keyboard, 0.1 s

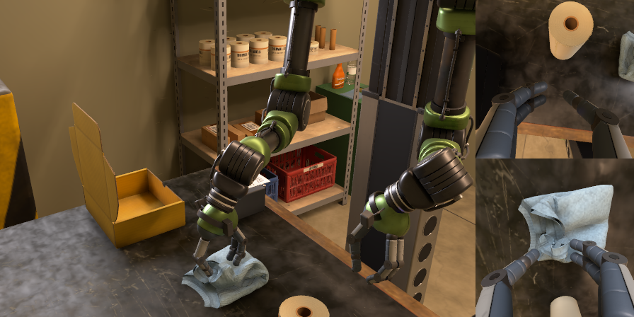R -37 688 886, 5 100 4, 80 -7 60, 47, tips 0 -32 146, 12 31 147, -12 32 147. L 244 612 768, -27 94 -20, -61 0 80, 24, tips 0 21 146, 12 -20 147, -12 -20 146. Base. Camera 1612, 0 44 90, 100 0 0

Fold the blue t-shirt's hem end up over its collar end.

R> f4 w1
